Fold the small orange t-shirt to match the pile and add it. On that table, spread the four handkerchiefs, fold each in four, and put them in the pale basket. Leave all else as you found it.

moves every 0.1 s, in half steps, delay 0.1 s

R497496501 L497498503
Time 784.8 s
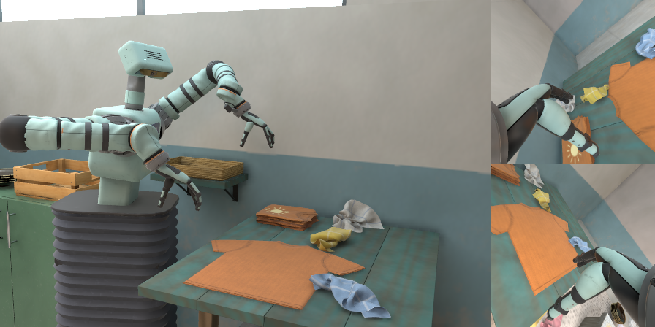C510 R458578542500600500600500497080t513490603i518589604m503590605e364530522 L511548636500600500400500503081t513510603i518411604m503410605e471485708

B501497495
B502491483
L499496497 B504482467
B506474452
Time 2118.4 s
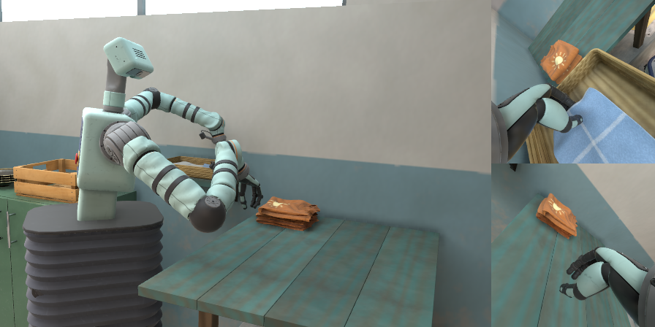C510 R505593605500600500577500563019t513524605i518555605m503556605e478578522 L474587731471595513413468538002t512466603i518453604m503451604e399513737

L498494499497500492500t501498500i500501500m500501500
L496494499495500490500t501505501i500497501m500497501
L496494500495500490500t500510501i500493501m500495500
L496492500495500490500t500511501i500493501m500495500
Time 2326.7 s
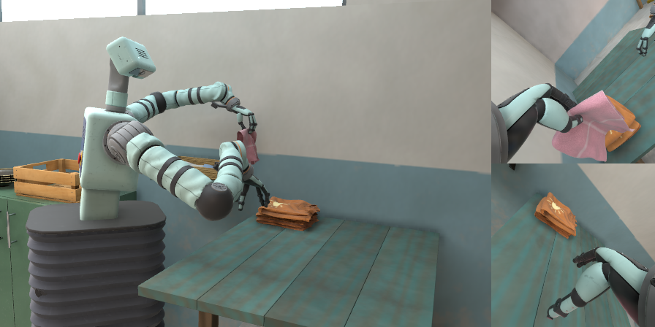C510 R508593605500600500577500564080t513490603i518589604m504588605e482568518 L504543708518598491411521540000t513466603i517453605m504453604e406518738

L503512537500498496500
L494520536500498496500
L487526534500500496500
L484530530500500496500
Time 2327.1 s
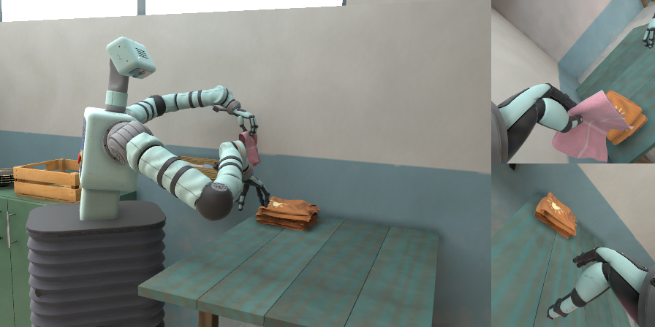C510 R508593605500600500577500564080t513490603i518589604m504588605e482568518 L504548716522597490411524540000t513466603i517453605m504453604e403522739

L482532523499500497500
L483528515499500497500
L486526509
L486526508
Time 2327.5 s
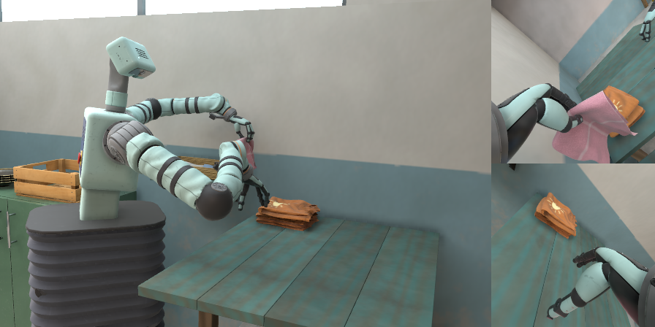C510 R508593605500600500577500564080t513490603i518589604m504588605e482568518 L501555720524597490412526540000t513466603i517453605m504453604e398525741

L484518507
L480510507
L476504508499500497500
L470502510497500497500
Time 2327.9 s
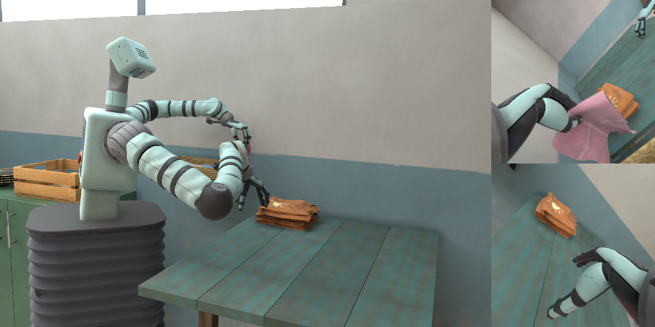C510 R508593605500600500577500564080t513490603i518589604m504588605e482568518 L497559722525596489412527539000t513466603i517453605m504453604e394526742

L467500513497500497500
L463500513499500497500
L460498514499500497500
L459498516499500497500
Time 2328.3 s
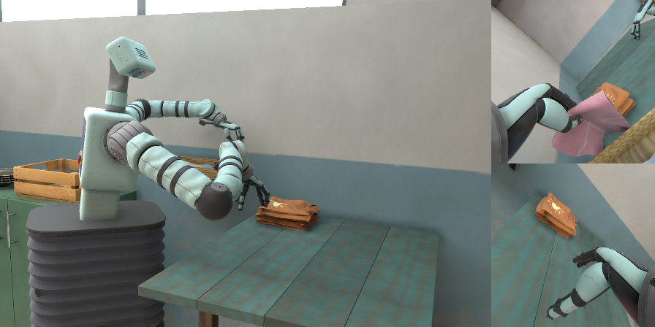C510 R508593605500600500577500564080t513490603i518589604m504588605e482568518 L489560726527596488413530539000t513466603i517453605m504453604e385525742

L463498513
L472498511
L485496505
hold
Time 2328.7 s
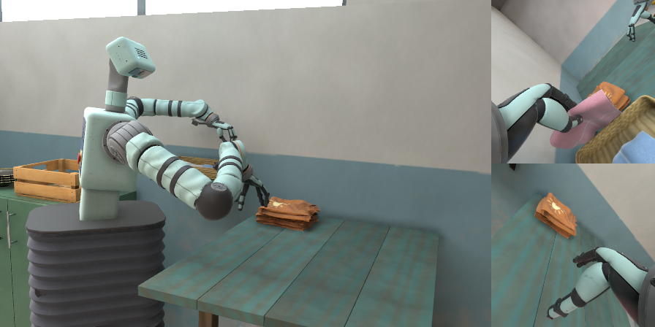C510 R508593605500600500577500564080t513490603i518589604m504588605e482568518 L483560728528595488413530539000t513466603i517453605m504453604e379523742

hold
hold
hold
L497496497499500497500
hold
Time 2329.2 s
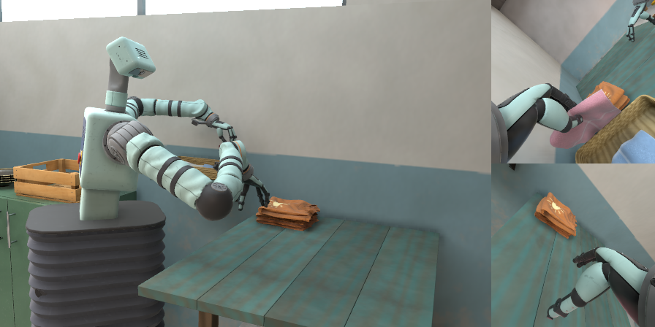C510 R508593605500600500577500564080t513490603i518589604m504588605e482568518 L483560728528595488413530539000t513466603i517453605m504453604e379523742

L498498499
hold
hold
hold
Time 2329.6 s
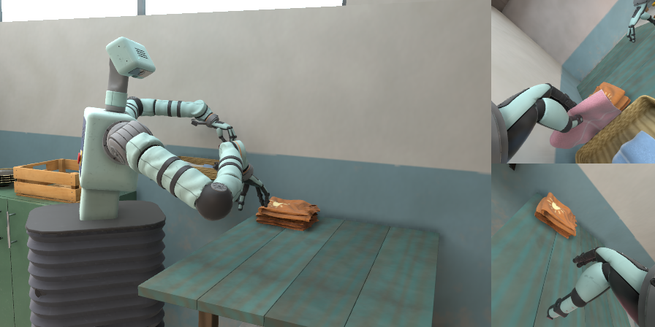C510 R508593605500600500577500564080t513490603i518589604m504588605e482568518 L483560728528595487413531539000t513466603i517453605m504453604e379523742

L491498501
L483500504
L476500508499500497500
L470502510498500495500
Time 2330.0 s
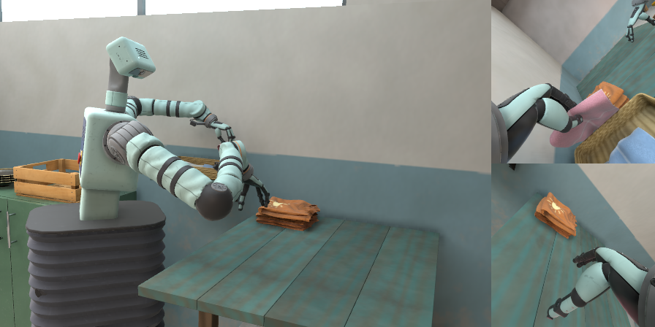C510 R508593605500600500577500564080t513490603i518589604m504588605e482568518 L480560729529595487413532539000t513466603i517453605m504453604e376523741

L470504512498500495500
L472506511
L473506509499500497500
L475506510498500495500
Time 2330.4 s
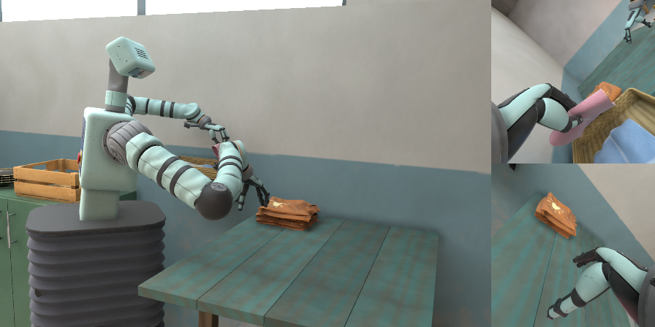C510 R508593605500600500577500564080t513490603i518589604m504588605e482569518 L474562732532594486414535538000t513466603i517453605m504453604e370520740

L475508510
L476510508499500497500e482506497
L479512505499502497500e482524502
L478512507499502497500e480534503
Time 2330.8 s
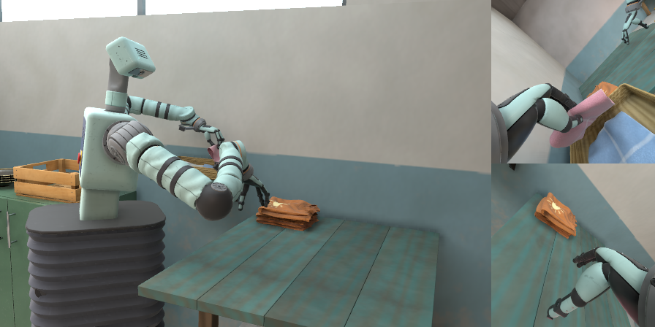C510 R508593605500600500577500564080t513490603i518589604m504588605e482568518 L470565734535592484416538538000t513466603i517453605m504453604e365521739

L475512510499500497500e478528500
L475512510497498497500e479520498
L478512507e481518499
L479514505
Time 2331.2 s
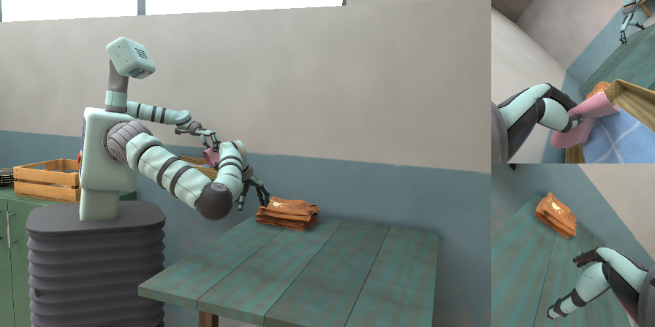C510 R508593605500600500577500564080t513490603i518589604m504588605e482569518 L466568736537591483416541537000t513466603i517453605m504453604e361526739

L481514505501500498500
L481514505
L481514504e483530500
L481516504498500499500e483534500
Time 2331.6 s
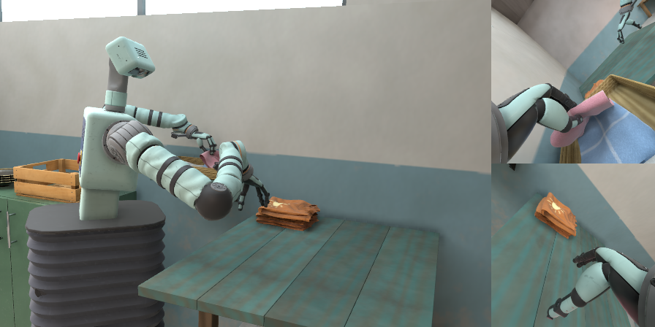C510 R508593605500600500577500564080t513490603i518589604m504588605e482568518 L462572738538591483417541537000t513466603i517453605m504453604e357531739

L483516504e486528499
L483514504e490524498
L486512503e490524498
L489512502
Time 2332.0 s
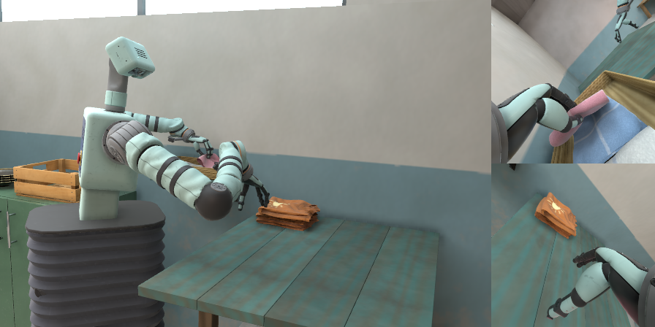C510 R508593605500600500577500564080t513490603i518589604m504588605e482569518 L459576739538591482417542537000t513466603i517453605m504453604e354537738

L487512501
L486512503e493528495
L488510504
L489510502
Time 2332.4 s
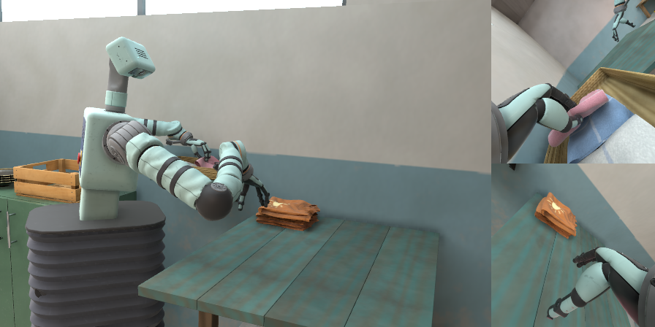C510 R508593605500600500577500564080t513490603i518589604m504588605e483569518 L456580740538591482417542537000t513466603i517453605m504453604e352542738

L489510502502500501500e493516497
L489508502e493518497
L491504501501500503500e497516497
L494500500e501516498
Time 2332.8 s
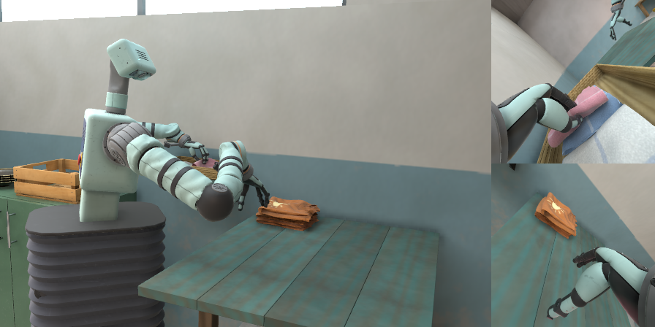C510 R508593605500600500577500564080t513490603i518589604m504588605e483569518 L454582741537591483417541537000t513466603i517453605m504453604e351546737

Le498504499
hold
L501496498
hold
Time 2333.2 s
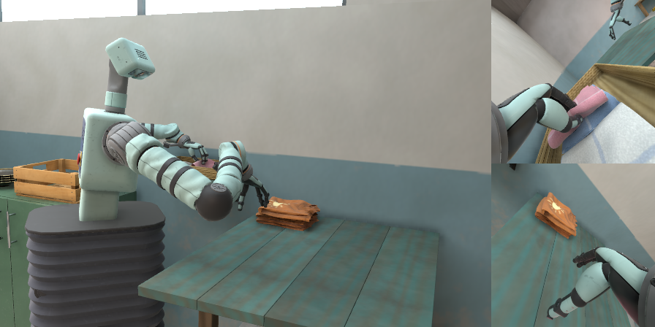C510 R508593605500600500577500564080t513490603i518589604m504588605e483569518 L454582741537591483416541537000t513466603i517453605m504453604e350546737

hold
hold
L496496499
L496494499501500503500t500501500i500500499m500498500e502504501
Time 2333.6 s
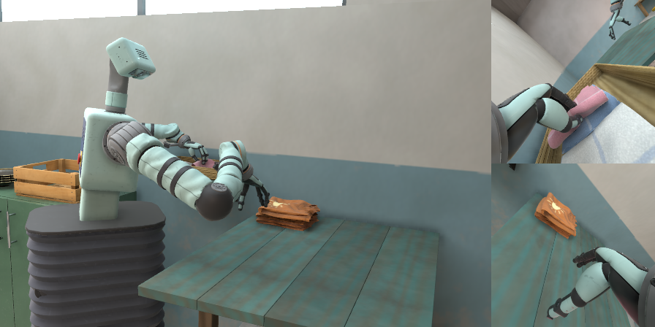C510 R508593605500600500577500564080t513490603i518589604m504588605e483569518 L453582741537591483416541537000t513466603i517453605m504453604e350546737

L496494499t500508501i501494500m500493501e503510499
L496494499501500503500t500511502i501491501m500491501e504510500
L494494500503500503500t500510501e500502500
L494496500e504508501
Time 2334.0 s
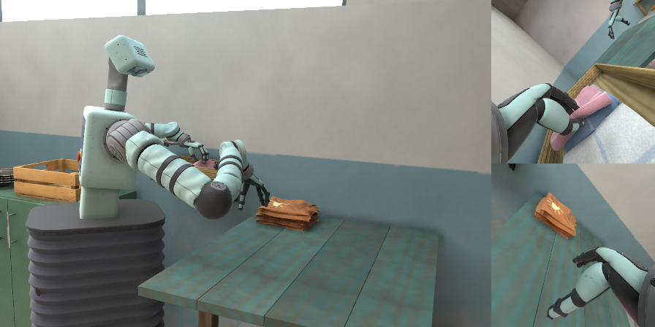C510 R508593605500600500577500564080t513490603i518589604m504588605e482569518 L453582742535592484415538537018t513475604i518445605m504445605e350548736

hold
hold
hold
hold
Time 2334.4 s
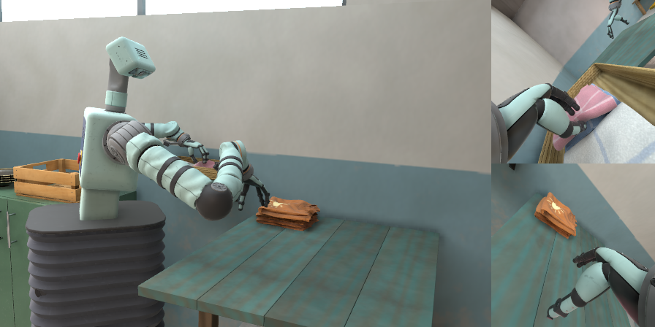C510 R508593605500600500577500564080t513490603i518589604m504588605e482569518 L453582742535593485415538538021t513478604i518444605m504444605e350548736

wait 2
L496496499501500503500
L494496500
L489494502503500503500
L486492503502500505500
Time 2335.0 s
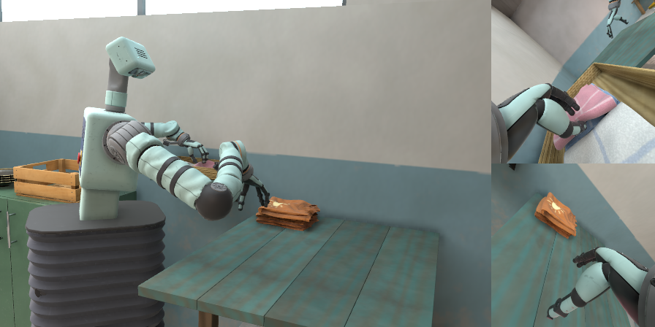C510 R508593605500600500577500564080t513490603i518589604m504588605e482569518 L452582742533593485415536538021t513478604i518444605m504444605e350547736

L486492503502500507500
L486490503502500505500
L486490503504500506500
L486488503503500508500
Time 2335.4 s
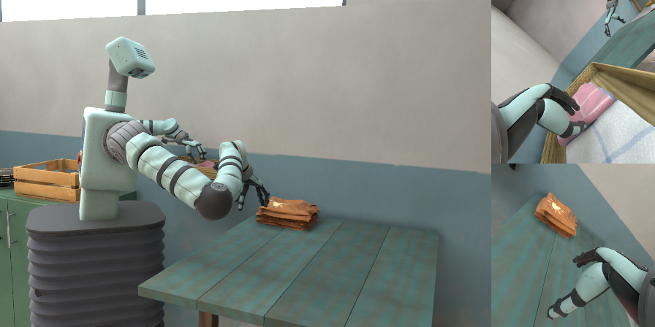C510 R508593605500600500577500564080t513490603i518589604m504588605e482569518 L449580744529595487413532538021t513478604i518444605m504444605e348544736

L487484501503500508500
L489482500504500506500
L494480500503500508500
L499478497505500510500
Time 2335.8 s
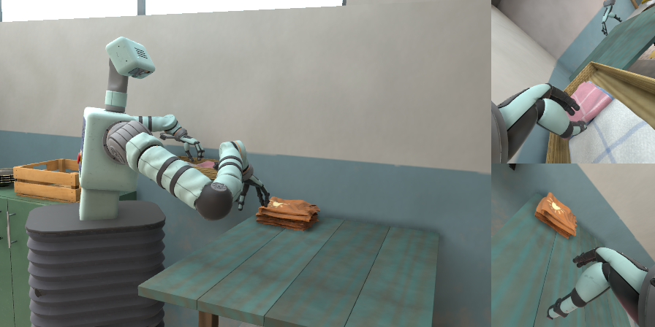C510 R508593605500600500577500564080t513490603i518589604m504588605e482569518 L446578745524597490412526539021t513478604i518444605m504444605e348540736

L502474494504500512500
L503470493505500510500
L503468493506500511500
L505470491505500510500
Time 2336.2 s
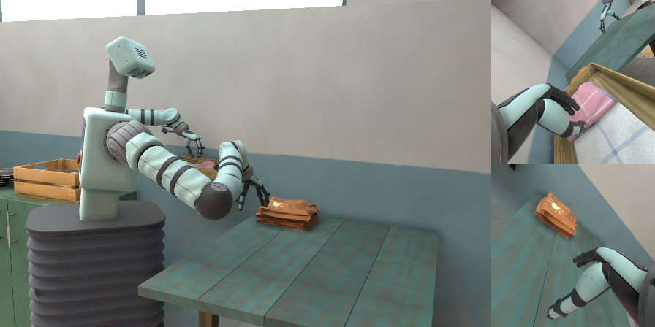C510 R508593605500600500577500564080t513490603i518589604m504588605e482569518 L447572744515599493410517540021t513478604i518444605m504444605e351532737

L508472490503500510500
L513474490505500508500
L518474488505500508500
L521474485503500508500
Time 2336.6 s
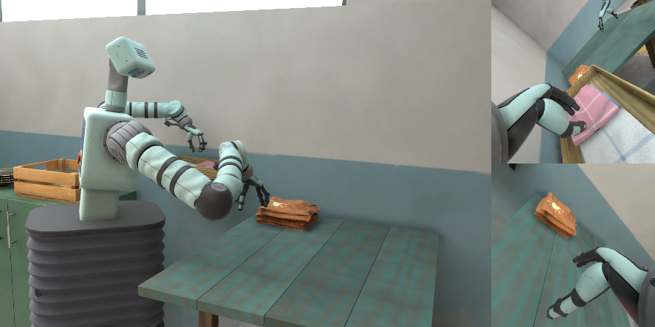C510 R508593605500600500577500564080t513490603i518589604m504588605e482569518 L449567743508600497409509540021t513478604i518444605m504444605e356524737

L524474482503500508500
L526476482503500508500
L521480485504500506500
L516484487503500503500
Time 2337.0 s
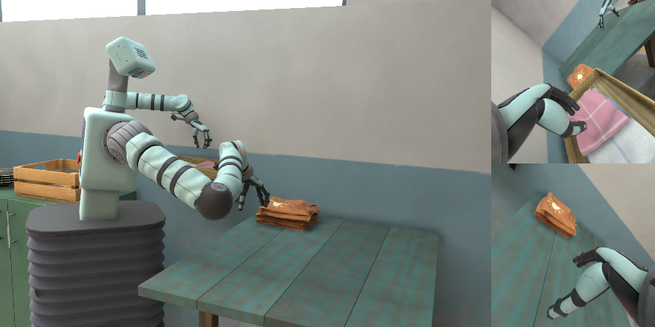C510 R508593605500600500577500564080t513490603i518589604m504588605e482569518 L455562740501600499409501540021t513478604i518444605m504444605e364513736

L507490492
hold
L496496499500500500500
hold
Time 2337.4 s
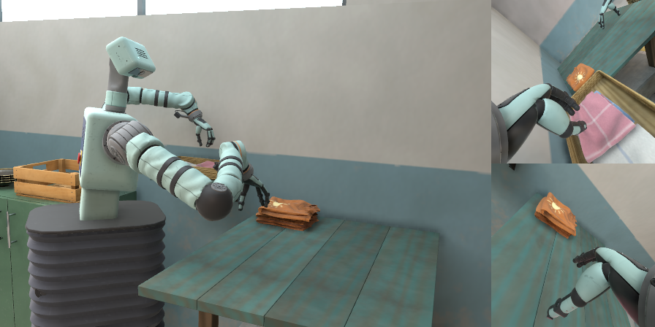C510 R508593605500600500577500564080t513490603i518589604m504588605e482569518 L457561739500600500409500541021t513478604i518444605m504444605e365511735

L501498498t500503500i500497500m500497500
L508504501503496499500t500509500i500491500m500492500
L516510504504492500500t500510500i500490500m500490500
L526516506505488498500
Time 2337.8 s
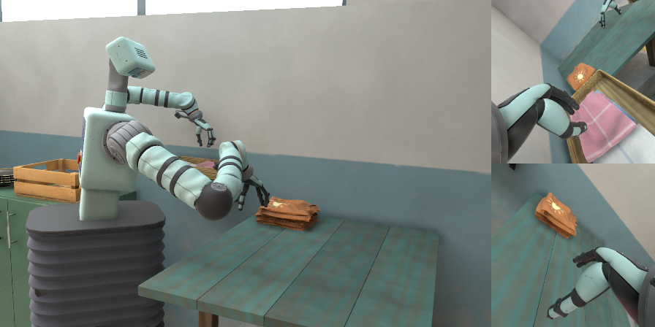C510 R508593605500600500577500564080t513490603i518589604m504588605e482569518 L458562739500600501408500539032t513483604i518438605m504438605e368508734

L533520509507482498500
L535522509508480497500
L533524509508480497500
L527522508508482497500
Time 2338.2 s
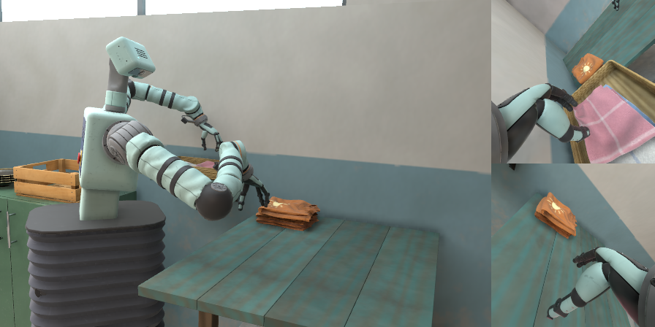C510 R508593605500600500577500564080t513490603i518589604m504588605e482569518 L466568742501600506403499526042t513488604i518433605m504433605e376502732

L521522506508482497500
L517522505508484497500e528492494
L513522505505488498500e524502499
L511522504503494499500e523506501
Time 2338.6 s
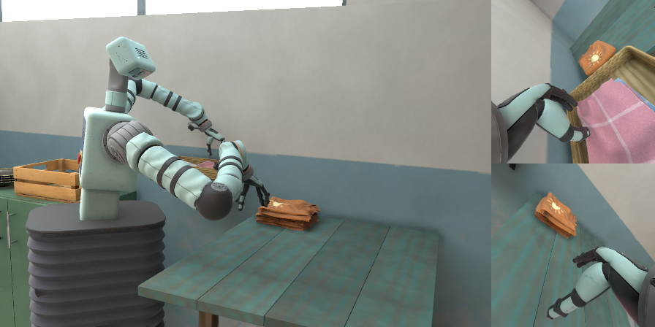C510 R508593605500600500577500564080t513490603i518589604m504588605e482569518 L471574744501599511401500514043t513488604i518433605m504433605e382500730

L509522504
L507520503
L504520501
L502516501
